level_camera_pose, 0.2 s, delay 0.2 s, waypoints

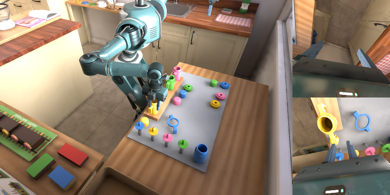R 42 643 636, 0 100 0, 88 0 -47, 33. L 484 450 1458, 0 100 0, 32 0 95, 110. Base. Camera 791, 0 68 74, 100 0 0
R511661409500600500588500453033 L621613615500600500532500595110 B500500500

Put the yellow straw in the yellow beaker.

R510662386500600500586500450027
